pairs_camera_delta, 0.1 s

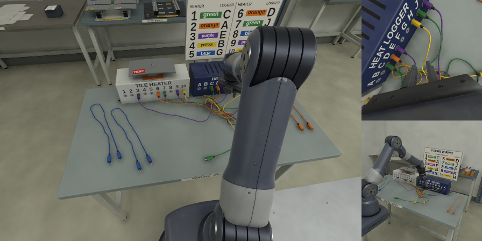R 233 -126 824, 20 34 92, 84 42 -34, 25. Base. Head -9 50. Camera 648, 1 -64 -77

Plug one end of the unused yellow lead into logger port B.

position x=+18 y=+18 z=-14 rotation rx=-0.7 ry=+10.3 rz=+12.3
